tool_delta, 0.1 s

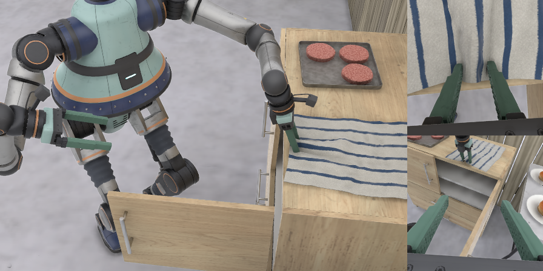R -247 746 782, 89 41 21, 24 -2 -97, 80. L 246 965 953, 34 94 -6, -15 -1 -99, 36. Camera 1800, -2 70 72, 100 2 0

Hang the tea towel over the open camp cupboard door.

R500501501500500500500 L500500504500500500495
